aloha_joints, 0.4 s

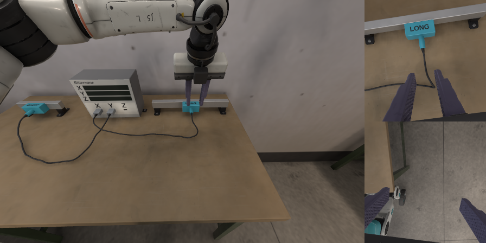R joints 150 0 126 44 26 115 142, 428 -410 415, 0 0 -100, 0 -100 0, 128. L joints 116 13 -99 82 -83 87 -102, 539 38 167, 30 5 -95, 19 -98 1, 34. Torso joints 293. Base. Head 10 42. Camera 153 14 419, 73 13 -67, 17 -98 0
[2.019, 0.232, -1.719, 1.432, -1.441, 1.522, -1.774, 0.27, 2.625, -0.008, 2.206, 0.774, 0.459, 2.004, 2.480, 1.00, 0.293, 0.000, 0.000, 0.000, 0.173, 0.735]

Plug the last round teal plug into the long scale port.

[2.011, 0.229, -1.722, 1.424, -1.444, 1.518, -1.778, 0.27, 2.625, -0.008, 2.206, 0.774, 0.459, 2.004, 2.480, 1.00, 0.293, 0.000, 0.000, 0.000, 0.174, 0.735]
